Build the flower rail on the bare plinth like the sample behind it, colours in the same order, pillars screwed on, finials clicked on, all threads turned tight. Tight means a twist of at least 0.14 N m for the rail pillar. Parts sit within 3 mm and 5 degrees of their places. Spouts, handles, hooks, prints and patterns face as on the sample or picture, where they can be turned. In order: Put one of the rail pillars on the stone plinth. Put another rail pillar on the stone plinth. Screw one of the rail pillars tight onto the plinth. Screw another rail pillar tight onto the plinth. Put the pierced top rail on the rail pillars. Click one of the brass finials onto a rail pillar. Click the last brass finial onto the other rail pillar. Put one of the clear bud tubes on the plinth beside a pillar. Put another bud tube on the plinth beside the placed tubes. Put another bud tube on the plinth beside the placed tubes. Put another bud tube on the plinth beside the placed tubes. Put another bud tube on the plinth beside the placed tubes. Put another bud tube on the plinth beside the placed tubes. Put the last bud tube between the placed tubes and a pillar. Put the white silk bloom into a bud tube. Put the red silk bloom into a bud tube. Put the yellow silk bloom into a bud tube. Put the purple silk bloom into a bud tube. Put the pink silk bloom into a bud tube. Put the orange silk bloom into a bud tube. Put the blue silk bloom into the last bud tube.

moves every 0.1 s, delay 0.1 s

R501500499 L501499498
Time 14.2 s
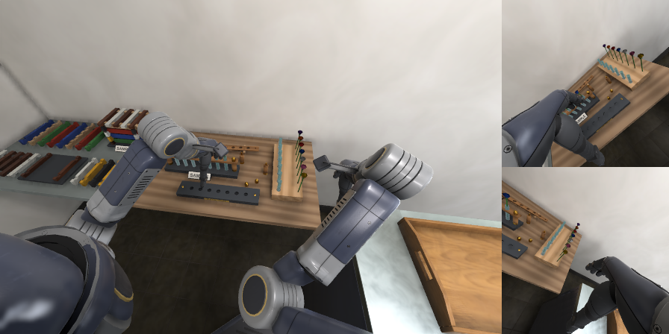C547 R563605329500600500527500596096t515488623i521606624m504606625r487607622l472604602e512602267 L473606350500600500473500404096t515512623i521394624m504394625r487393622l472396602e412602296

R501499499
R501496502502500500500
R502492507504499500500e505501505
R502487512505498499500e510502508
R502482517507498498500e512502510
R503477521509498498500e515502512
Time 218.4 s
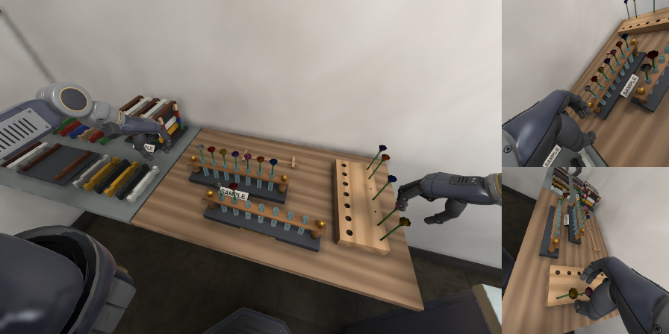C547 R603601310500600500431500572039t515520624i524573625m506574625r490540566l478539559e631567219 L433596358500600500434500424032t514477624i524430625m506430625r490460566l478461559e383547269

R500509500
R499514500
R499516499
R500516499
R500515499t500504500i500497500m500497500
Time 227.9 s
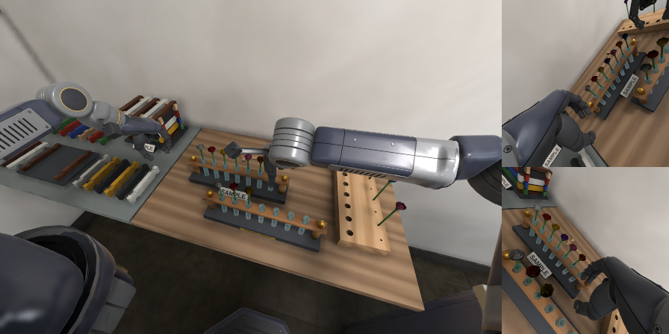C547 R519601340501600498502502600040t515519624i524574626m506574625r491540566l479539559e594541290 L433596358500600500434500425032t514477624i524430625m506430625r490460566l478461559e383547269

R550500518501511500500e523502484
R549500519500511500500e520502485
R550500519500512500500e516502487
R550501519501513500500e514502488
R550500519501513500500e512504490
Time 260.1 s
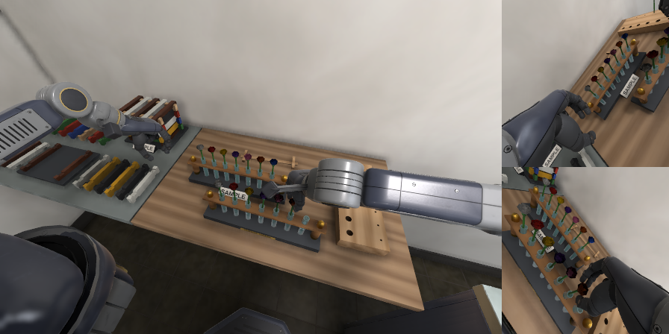C547 R533609323503600496493504600026t515528624i523569625m506567625r490540565l479539558e610550280 L433597358500600500434500424032t514477624i524430625m506430625r490460566l478461559e383547269

Rt500492500i500506500m500507500r500500501
Ri500503500m500506500l500500501
hold
hold
hold
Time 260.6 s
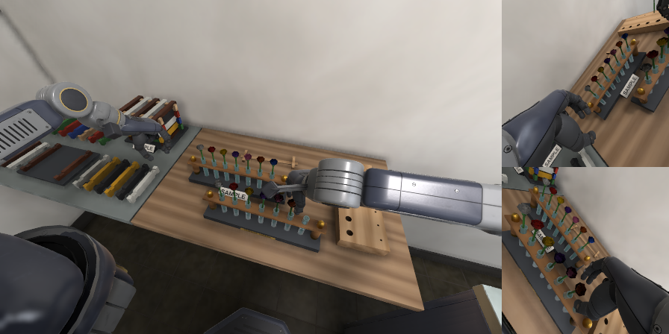C547 R533609323503600496493504600040t515519624i524575625m506574625r490540566l479539559e610550280 L433597358500600500434500425032t514477624i524430625m506430625r490460566l478461559e383547269

hold
hold
R501499499
R501498499
R501492499
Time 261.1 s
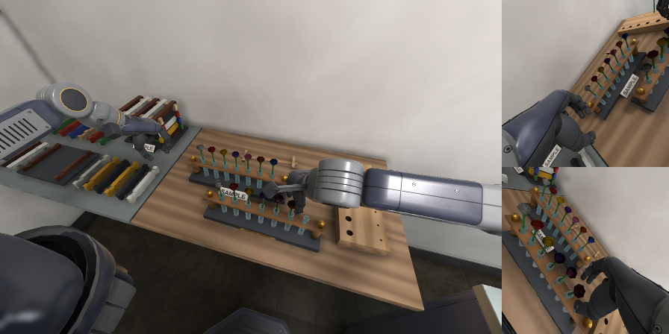C547 R533609323503600496493504600041t515519624i524575625m506574625r490540566l479539559e610550279 L433597358500600500434500424032t514477624i524430625m506430625r490460566l478461559e383547269

R500483499
R503480500
R509483501e506490492
R519489503e513495485
R531494507e521499476
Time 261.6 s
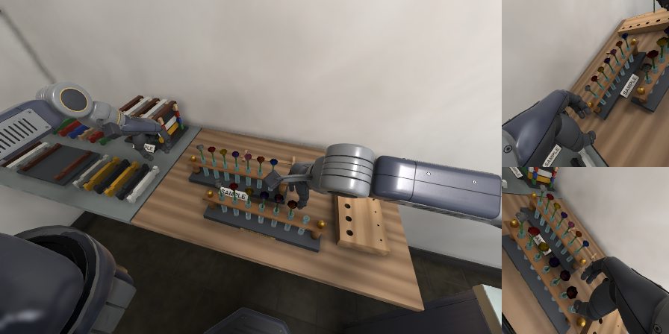C547 R535601323503600496493504600041t515519624i524575625m506574625r490540566l479539559e613546276 L433597358500600500434500424032t514477624i524430625m506430625r490460566l478461559e383547269

R541498510500500501500t500501500i500499500m500499500
R548501512
R551501513501500501500e522508464
R552501513
R552501513501500500500
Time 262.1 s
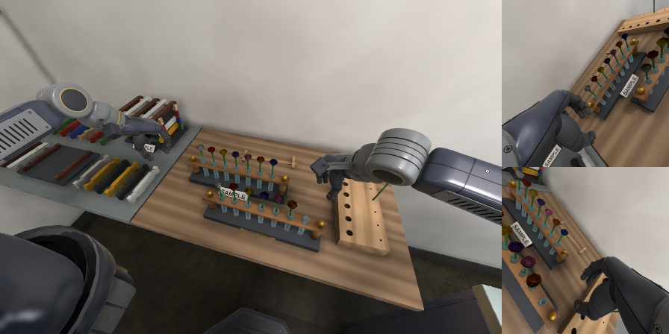C547 R556601330502600496493504600039t515520624i523574625m506574625r490540566l479539559e623549261 L433597358500600500434500425032t514477624i524430625m506430625r490460566l478461559e383547269

R551501514502500500500
R551500514e509507476
R552499514501500501500
R551499514
R551499514501500500500
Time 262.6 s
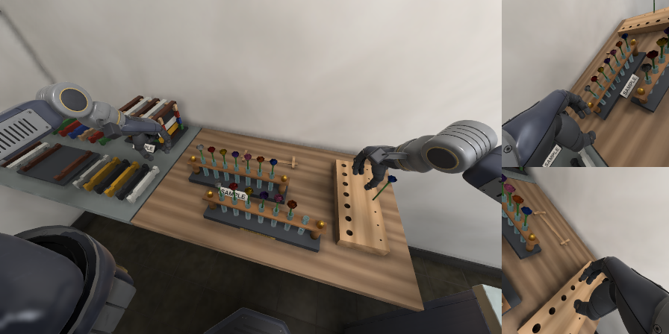C547 R584601338501600498493502600039t515520624i523574625m506574625r490540566l479539559e629554247 L433597358500600500434500424032t514477624i524430625m506430625r490460566l478461559e383547269

R548500513501500500500e502507495
R543499512e501503498
R535499510501500500500
R525500507
R515500503
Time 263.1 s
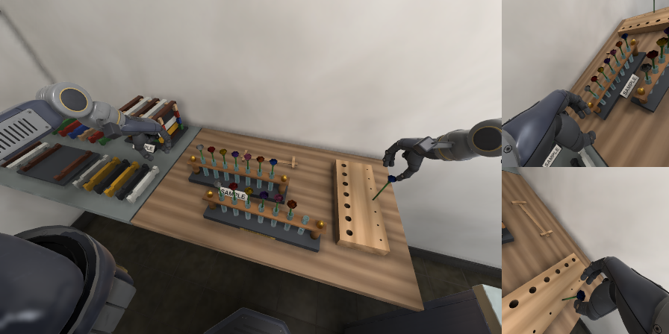C547 R608601345500600499493501600039t515520624i523574625m506574625r490540566l479539559e630558244 L433597358500600500434500425032t514477624i524430625m506430625r490460566l478461559e383547269

R506500501
hold
hold
hold
hold
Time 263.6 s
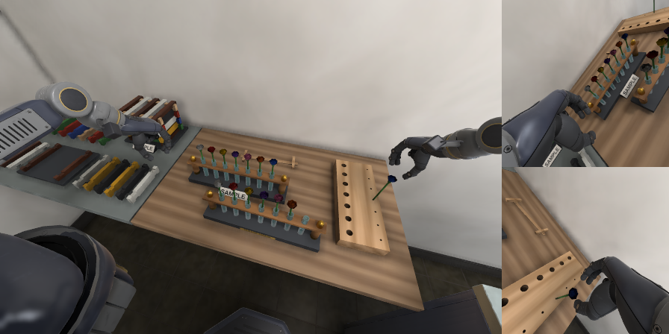C547 R612601347500600500493500600039t515520624i523574625m506574625r490540566l479539559e630559244 L433596358500600500434500425032t514477624i524430625m506430625r490460566l478461559e383547269

R500503499
R500508499
R500513499
R500516499
R500517498
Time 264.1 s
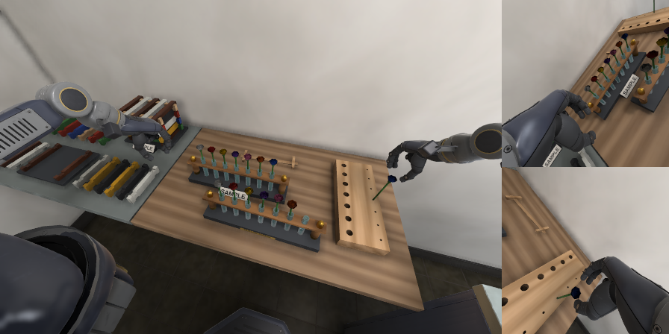C547 R612607347500600500493500600039t515520624i523574625m506574625r490540566l479539559e630562244 L433596358500600500434500425032t514477624i524430625m506430625r490460566l478461559e383547269

R500514499501500499500t500504500i500496500m500496500e500505498
R500510499t500505500
R500506499i500495500m500496500
R500503499t500504500i500496500m500496500
Rt500504500i500496500m500496500
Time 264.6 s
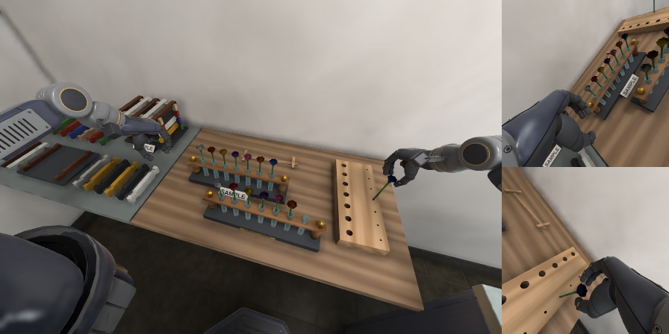C547 R612612347501600501493500600030t515525624i523569625m506569625r490540566l479539559e630564244 L433597358500600500434500424032t514477624i524430625m506430625r490460566l478461559e383547269

Rt500504500i500495500m500496500
Rt500504500i500495500m500496500
Rt500501500i500499500m501500500
Rm500501500
R500498499t500502499r500500499l500500499
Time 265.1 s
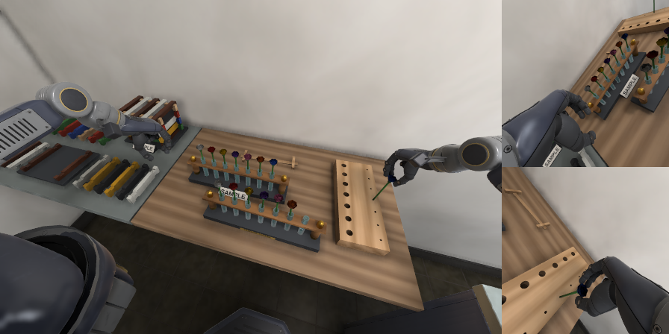C547 R612612347501600500493500600024t515527625i524566626m507566625r490540566l479539559e630564244 L433597358500600500434500425032t514477624i524430625m506430625r490460566l478461559e383547269

R500490499
R499480499
R498475498
R495475497t500501500
R485478493e501484500
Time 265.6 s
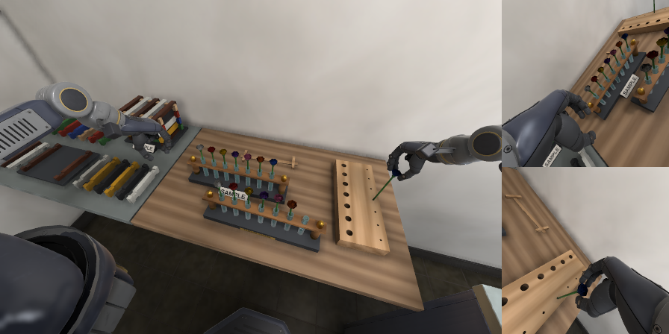C547 R612604347501600501493499600024t515527624i524566626m506566625r490540565l479539558e630561244 L433597358500600500434500424032t514477624i524430625m506430625r490460566l478461559e383547269

R473482489
R464482485t500502500m500499500
R458481482
R455481481e499483501
R455481481499500501500e497479505
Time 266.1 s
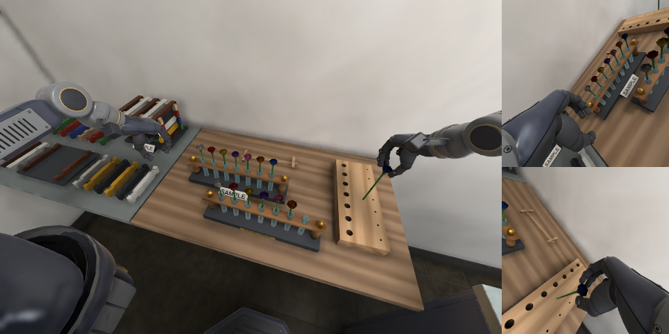C547 R592593339501600501493499600024t515527625i524566626m506566625r490540565l479539558e630551243 L433596358500600500434500425032t514477624i524430625m506430625r490460566l478461559e383547269

R454481480e496481508
R454482480e496490512
R454483480e495496517
R454484480e493502524
R454485480e490501529
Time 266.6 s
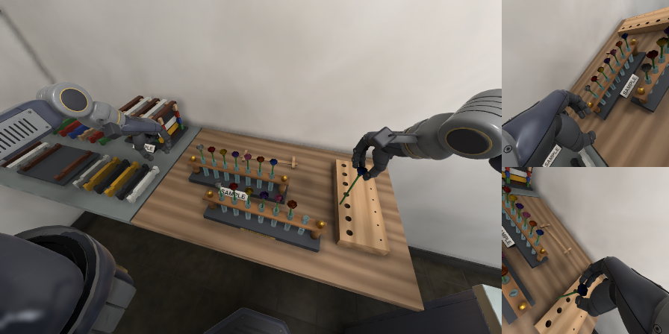C547 R567583328500600500493500600024t515527625i524566626m506566626r490540565l479539558e627546250 L433597358500600500434500425032t514477624i524430625m506430625r490460566l478461559e383547269

R454487480e487494530
R457491482e485497532
R462495485e484499531
R472501489
R482504493
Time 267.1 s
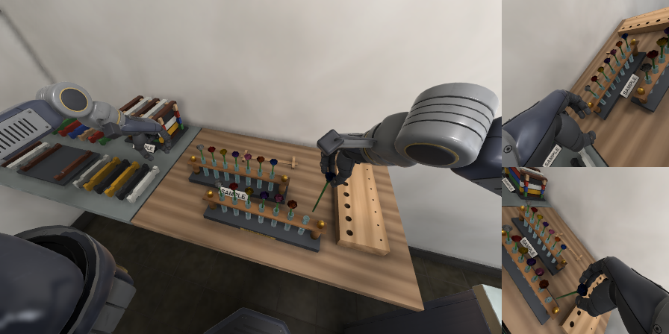C547 R545580320500600500493500600024t515527625i524566626m506566626r490540565l479539558e620544266 L433597358500600500434500424032t514477624i524430625m506430625r490460566l478461559e383547269

R491503496
hold
hold
hold
hold
R501501498500500499500
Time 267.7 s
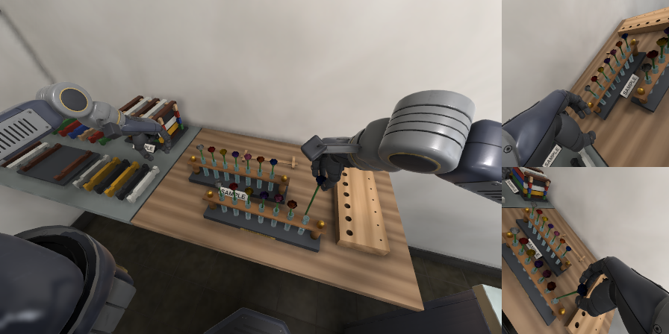C547 R543580319500600500493500600024t515527625i524566626m506566625r490540565l479539558e618544268 L433597358500600500434500425032t514477624i524430625m506430625r490460566l478461559e383547269

R502504497500500498500
R501506497501500498500
R501507498501500498500
R501507498500500499500
R500507498
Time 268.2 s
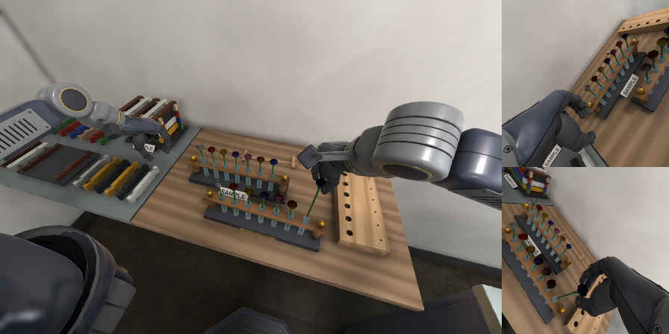C547 R543584319503600500493500600024t515527625i524566626m506566626r490540565l479539558e618544268 L433597358500600500434500424032t514477624i524430625m506430625r490460566l478461559e383547269

R500509499
R501513499
R501519499
R500524499500500500500e501510501
R499528500499500499500e501511503
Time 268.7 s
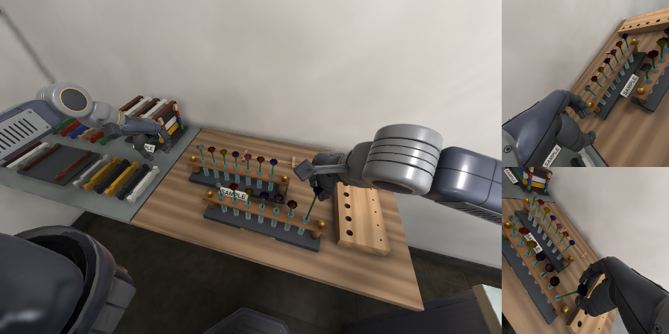C547 R543593319503600499493501600024t515527625i524566626m506566626r490540565l479539558e619549269 L433597358500600500434500424032t514477624i524430625m506430625r490460566l478461559e383547269

R499530500e499513504
R500529500499500499500e498514504
R500525500e498511503
R500518500
R500512500500500500500
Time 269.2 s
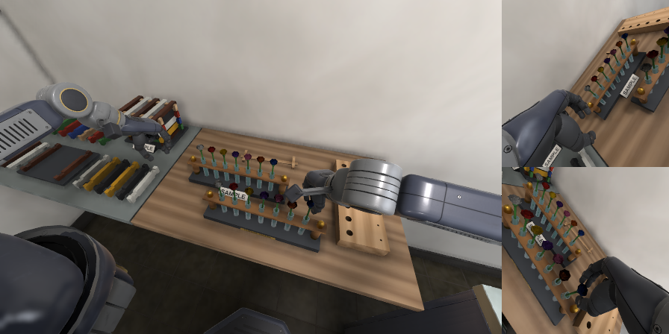C547 R542607319505600498493503600024t515527625i524566626m506566626r490540565l479539558e618554270 L433597358500600500434500425032t514477624i524430625m506430625r490460566l478461559e383547269

R500507499
R500504499
R501502499500500500500
hold
Ri500498500m500499500
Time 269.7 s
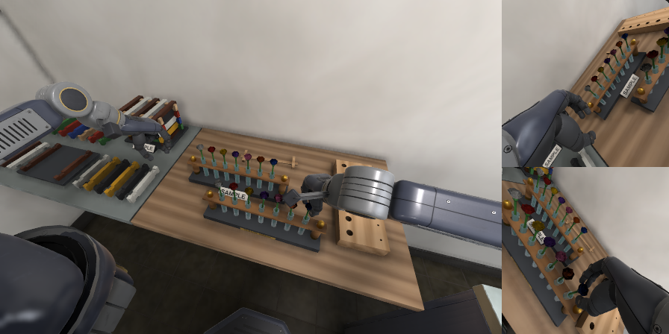C547 R543609319505600497493503600023t515528625i524565626m506566626r490540565l479539558e618556271 L433597358500600500434500424032t514477624i524430625m506430625r490460566l478461559e383547269

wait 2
Ri500499500
Rt500501500i500501500m500501500
Rt500498500i500502500m500502500
Rt500497500i500504500m500503500
Rt500495500i500504500m500504500
Rt500492500i500508500m500508500r500500501l500500501
hold
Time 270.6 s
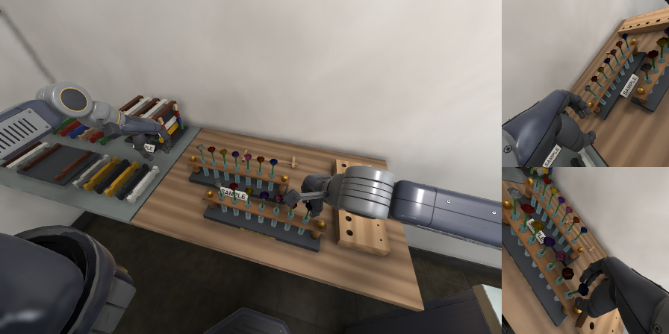C547 R543609319505600497493503600034t515523625i524571626m506571626r490540565l478539559e618556271 L433597358500600500434500425032t514477624i524430625m506430625r490460566l478461559e383547269

Rm500504500
Rt500499500
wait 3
R500499499
R500497499
R501492499
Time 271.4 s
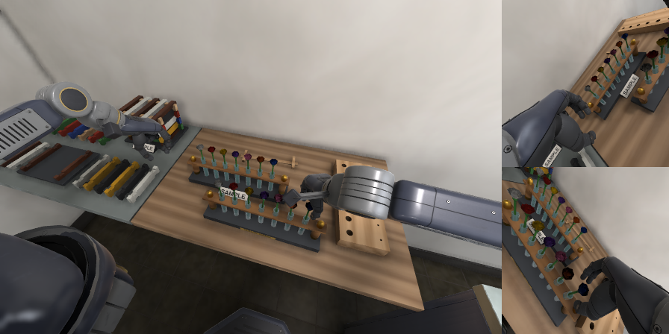C547 R542609320505600497493503600041t515519625i524575626m506575626r490540566l478539559e618556271 L433597358500600500434500425032t514477624i524430625m506430625r490460566l478461559e383547269

R501483498
R502479496500502500500
R504481494500504500500e501487498
R507485489500508501500
R510487482501514502500
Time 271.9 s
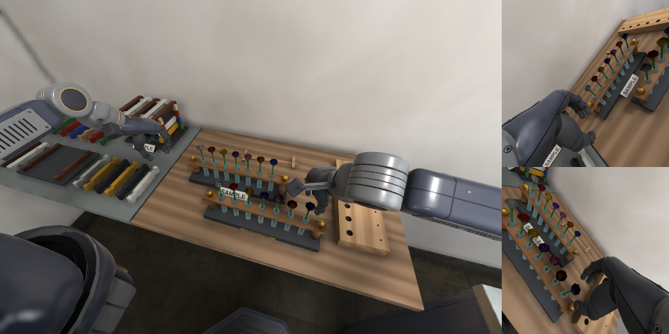C547 R544600317504600497499503600041t515519625i524575626m506575626r490540566l478539559e618551270 L433597358500600500434500424032t514477624i524430625m506430625r490460566l478461559e383547269

R511487478502518503500
R511485478502519502500
R509487482501516501500e499488500
R507491489501511501500e499491499
R505495494501506501500
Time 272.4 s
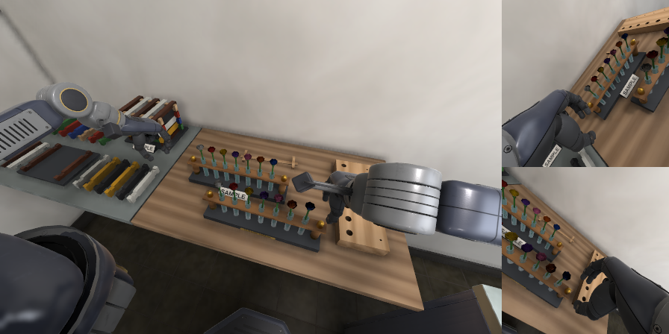C547 R549594308501600500527500596041t515519625i524575626m506575626r490540566l478539559e619547269 L433597358500600500434500425032t514477624i524430625m506430625r490460566l478461559e383547269

R503498497500502500500
hold
hold
R500500499
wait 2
R506497490500497500500t500503499i500497499m500499499 L511499495t501504500i500496500m500496500
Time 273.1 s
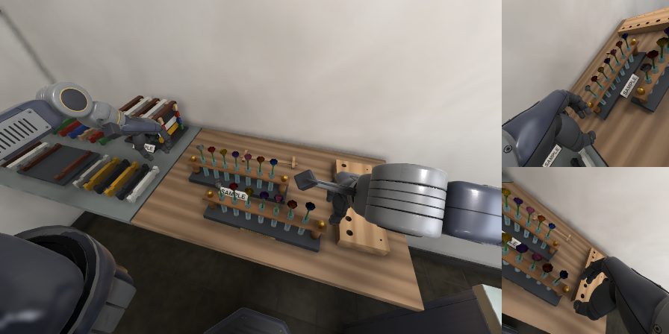C547 R550593308500600500531500595041t515519625i524575626m506575626r490540566l478539559e619546268 L433597358500600500434500424032t514477624i524430625m506430625r490460566l478461559e383547269

R513494480500493500500r500500499 L523499490
R521492474500488501500t500502500i500498500m500499500r499500500 L535499485500499500500e502489503
R527490472500484501500 L544499481t500501500e505483508
R530489473500482500500r500500499l501500499 L550500479500499500500e506480511
R530488476500481500500t500501500m500499500 L552501479500499500500e507490519
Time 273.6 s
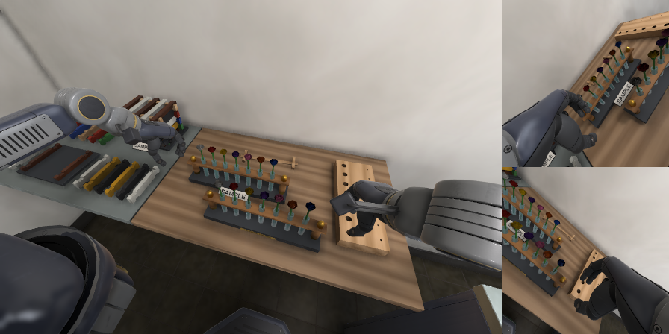C547 R559589297500600500511500599037t515521624i524573626m506574625r490540565l478539559e631555241 L450597352500600500435500424040t515480624i524426625m506426625r490460566l478461559e385540272

R528486480500483500500t499500500r500500501l500500501 L552502480500498500500e507501526
R525486484500486500500m500499500l500500501 L552501480e509504532
R516491490500490499500t500499500 L552501480500498499500e513507538
R508496495500495499500 L552501480e519511544
R502499498499498500500 L552501480500498500500e525512549
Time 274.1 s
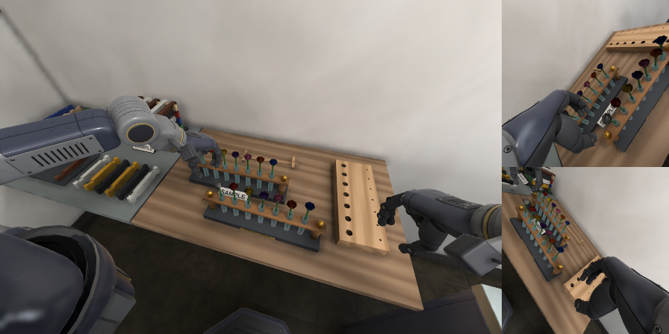C547 R571584289500600501485499599036t515521624i524573626m506573625r490540566l479539560e631567219 L478598341500600500437500422040t515481624i524426625m506426625r490460566l478461559e391543291

L552500480500498500500e532514552
L552500480500498499500e542508551
R500499498 L552500479500498499500e550497547
L552500479500498500500e556488542
L552499479e562488536
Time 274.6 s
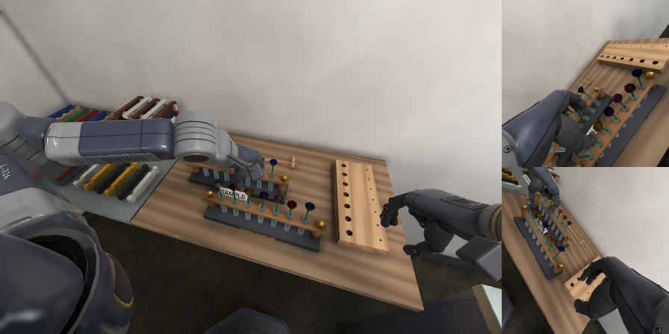C547 R571583288500600500484500599037t515521624i524573626m506573625r490540566l479539560e631567219 L507598330500600500440500420040t515481624i524426625m506426625r490460566l478461559e415543317

L548499480500499500500
L542499483
L531499486
L520499490500499499500
L509499494e514497502
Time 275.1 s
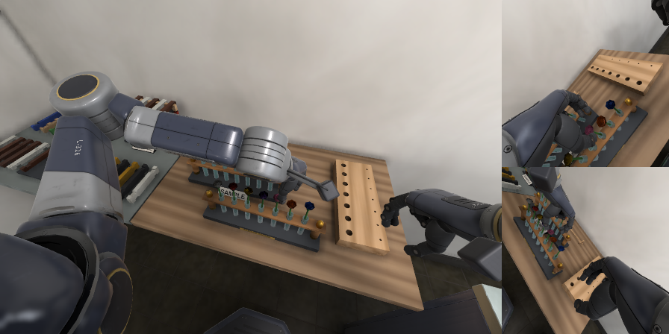C547 R571583288500600500485500599037t515521624i524573626m506573625r490540566l479539560e630567219 L529598321499600500441500419040t515481624i524426625m506426625r490460566l478461559e440541327

hold
L499499499
hold
hold
hold
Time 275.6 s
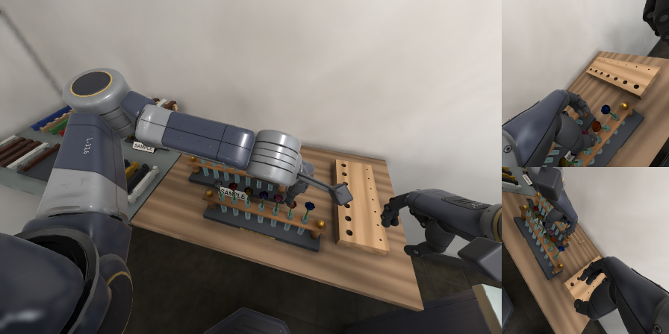C547 R571583288500600500485500599037t515521624i524573626m506573625r490540566l479539560e631567219 L531598321500600500442500419040t515481624i524426625m506426625r490460566l478461559e441540327

hold
R498500499 L498500500
hold
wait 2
L498504500
L498509500
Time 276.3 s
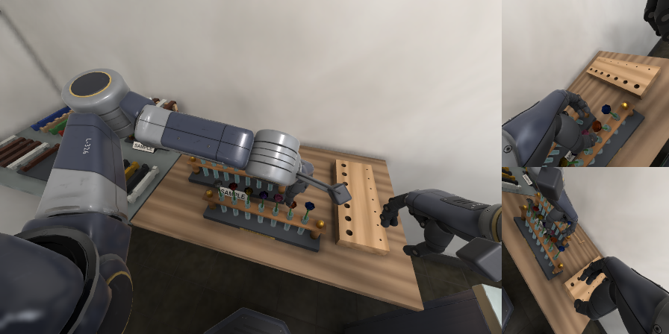C547 R571583288500600500485500599037t515521624i524573626m506573625r490540566l479539560e631567219 L530598321500600500442500419040t515481624i524426625m506426625r490460566l478461559e441540327

L498514500500501500500
L499517500
L499517500
L499515500t500496500i500503500m500504500e503506501
L499511499t500495500i500504500m500505500
